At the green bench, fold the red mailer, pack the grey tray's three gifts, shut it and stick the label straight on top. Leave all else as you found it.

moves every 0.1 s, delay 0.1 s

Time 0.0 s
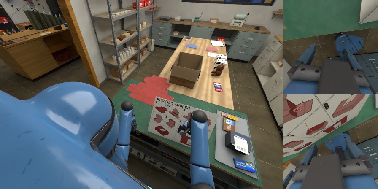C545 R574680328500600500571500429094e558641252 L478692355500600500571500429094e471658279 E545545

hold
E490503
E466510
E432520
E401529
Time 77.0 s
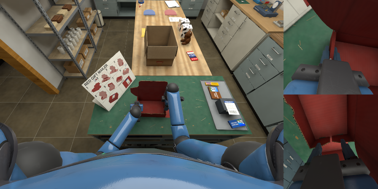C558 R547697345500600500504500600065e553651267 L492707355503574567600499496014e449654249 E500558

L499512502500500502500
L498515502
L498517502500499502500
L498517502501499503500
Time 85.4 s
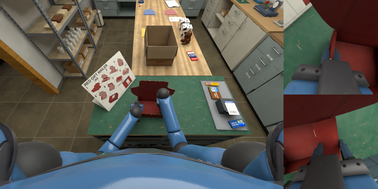C558 R544697342522597512598479494056e551652259 L492708354503575566600500495013e449654248 E500558

R509502501500500500500
R509502501500500501495
R507504503501500504500
R503506505503500507500
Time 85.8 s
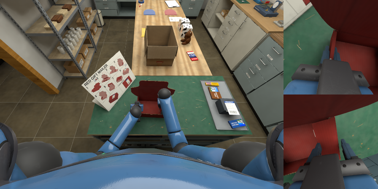C558 R547697343518597513598483494062e552653258 L493708354504575566600499495013e450654249 E500558

R500507506506500508495
R497508509509499508500
R497510510512499505495
R498512511514500503500
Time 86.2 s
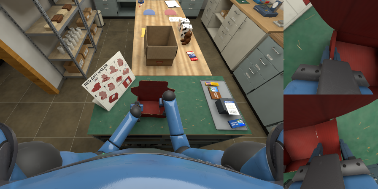C558 R545699345506597525600495494053e553653253 L492708355503575566600500495013e449654249 E500558

R500509510516500503495
R502509509517500502500
R503510509516500501495
R504511510516499501500
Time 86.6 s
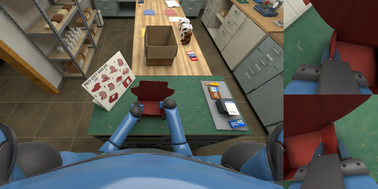C558 R545703348504588547600499494044e555654242 L492708355503575566600500495013e449654249 E500558

R505510509516500500495
R505510507514500499500
R504510505509500499495
R505511502505500500500
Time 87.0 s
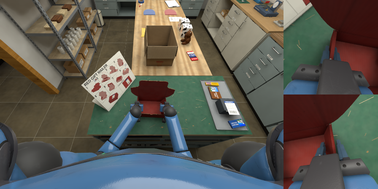C558 R547707351504577564600500494034e556653235 L492708354503575566600500496013e449654249 E500558

R505511501503500500495
R506514500
R506514500501500500495
hold
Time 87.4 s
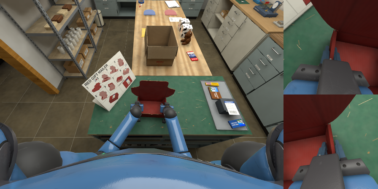C558 R548707351505576565600500493026e557653235 L493708355504575566600499496013e450654249 E500558

R504513500501499500495
hold
R503513501502498501495
hold
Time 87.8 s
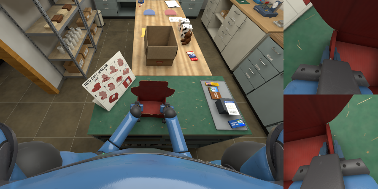C558 R548707351505576565600500493021e556653235 L493708355503575566600499496013e450654249 E500558

R502512501502499500495
R502511501
hold
hold
R502511501502499500495
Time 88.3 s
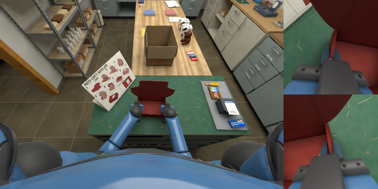C558 R548707351504576565600500493019e556653235 L492708355503575566600499495013e449654249 E500558

hold
hold
R502510501502500499490
hold
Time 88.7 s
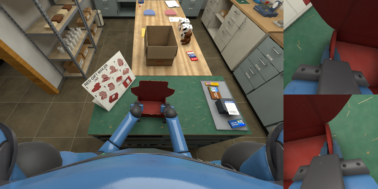C558 R548707351503576565600501494017e556653235 L492708355503575566600499496013e449654249 E500558

R503509501502499499492
R503508501502499499492
R502508502502499498492
hold
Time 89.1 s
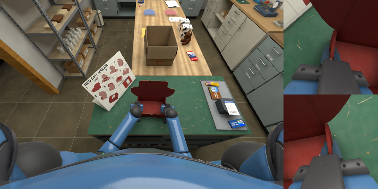C558 R548707351503576565600501494015e556653235 L493708355503575566600499495013e449654249 E500558

hold
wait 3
R502507502502500499510
R501506502502500499506
R501505502
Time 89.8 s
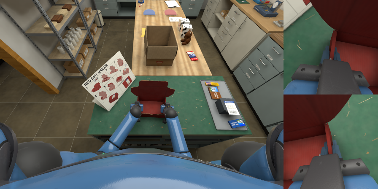C558 R548707351503576565600501494015e556653235 L492708355503575566600499496013e449654249 E500558

hold
R501504502
R501504502501499499479
hold
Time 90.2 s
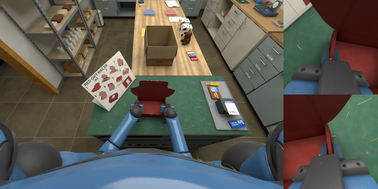C558 R548707351504576565600500494016e556653234 L492708354503575566600500496013e449654249 E500558

R501504502501500500500
hold
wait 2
R501509501501500499506
R501513501501500498500
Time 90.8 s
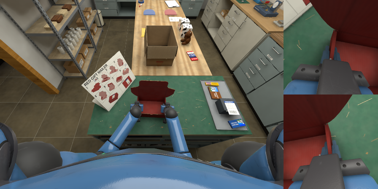C558 R548707351504576565600500495013e556653234 L492708355503575566600500496013e449654249 E500558

R502518501
R503522501501500498500
R503523501501500496500
R504521501501500495506
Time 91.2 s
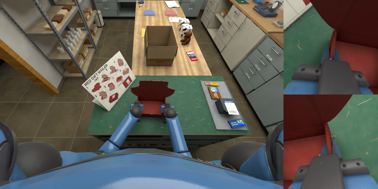C558 R549708352505576565600497495014e556653236 L493708355503575566600499496013e450654250 E500558

hold
R504521502503501497500
hold
hold
